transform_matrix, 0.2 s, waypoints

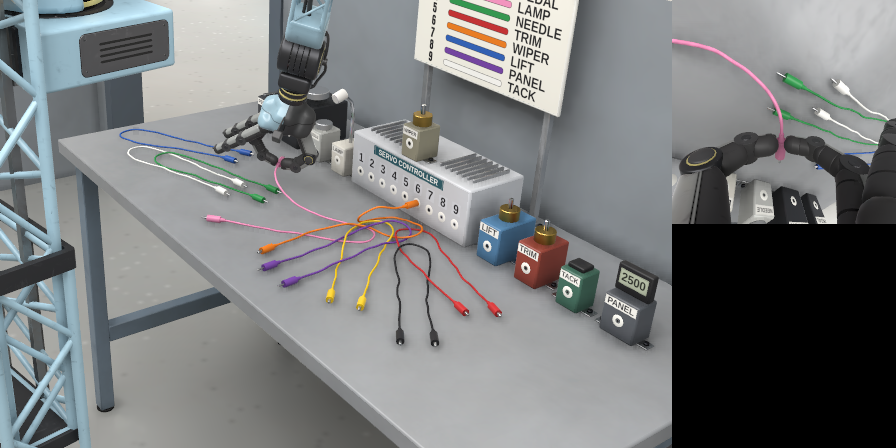R 672 203 65, 6 29 -95, -51 83 22, 6, tips 0 -19 157, 30 125 157, 0 10 159, -30 126 155. Camera -596 -1159 866, 65 61 -45, 70 -72 4
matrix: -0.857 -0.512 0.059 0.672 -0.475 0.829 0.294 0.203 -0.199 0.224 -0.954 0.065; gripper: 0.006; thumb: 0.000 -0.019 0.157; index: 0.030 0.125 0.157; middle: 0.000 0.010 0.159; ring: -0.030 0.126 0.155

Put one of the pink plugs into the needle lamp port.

matrix: -0.961 -0.241 0.136 0.700 -0.195 0.939 0.283 0.203 -0.196 0.246 -0.949 0.063; gripper: 0.000; thumb: 0.000 -0.009 0.152; index: 0.030 0.126 0.156; middle: 0.000 -0.010 0.146; ring: -0.030 0.126 0.156
